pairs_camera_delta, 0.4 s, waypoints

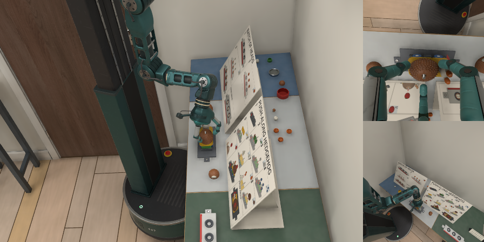R 98 50 1765, 14 67 73, 49 -69 54, 68, tips 0 -40 152, 39 23 152, -36 21 152. Base. Camera 1417, -12 -67 -73

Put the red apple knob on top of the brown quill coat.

position x=+19 y=-49 z=-23 rotation rx=-6.6 ry=+0.6 rz=-9.0 grip=-1 thumb thumb_x=+0 thumb_y=-2 thumb_z=+1 index index_x=-2 index_y=-1 index_z=+0 middle middle_x=+0 middle_y=-1 middle_z=+0 | base forward=+0 left=+0 turn_left=+0.0
